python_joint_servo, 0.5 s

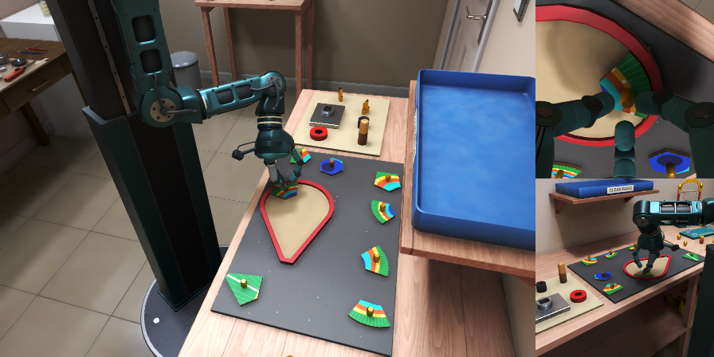R joints -73 -11 99 -36 -107 -45, 224 186 58, 19 12 -98, -47 88 2, 21, tips 0 -19 152, 17 10 152, -16 9 152. Torso joints 836. Base. Camera 763 -339 723, -57 49 -66, 69 72 -6
arm.servo_j([-1.275, -0.186, 1.721, -0.632, -1.876, -0.789])
arm.gripper.move(0.021)
arm.move_thumb(0.000, -0.019, 0.152)
arm.move_index(0.017, 0.010, 0.152)
arm.move_middle(-0.016, 0.009, 0.152)
torso.move(0.836)
base.move(0.000, 0.000, 0.000)

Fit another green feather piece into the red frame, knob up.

arm.servo_j([-1.040, -0.269, 1.833, -0.605, -1.874, -0.760])
arm.move_thumb(0.000, -0.019, 0.153)
arm.move_index(0.016, 0.009, 0.152)
arm.move_middle(-0.016, 0.010, 0.153)
